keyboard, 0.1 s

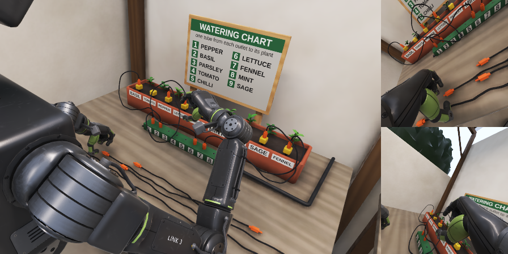R 14 412 717, -51 64 57, -23 -74 63, 22, tips 15 21 124, 15 73 125, 6 43 74, -10 40 66, -21 39 59. L -280 629 750, 0 100 0, -51 0 -86, 23, tips 16 -20 107, 16 -73 108, 7 -44 74, -10 -41 66, -21 -39 60. Base. Camera 664, 4 56 83, 100 -8 0

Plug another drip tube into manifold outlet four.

L> f8 w4 x4 index 1 2 0
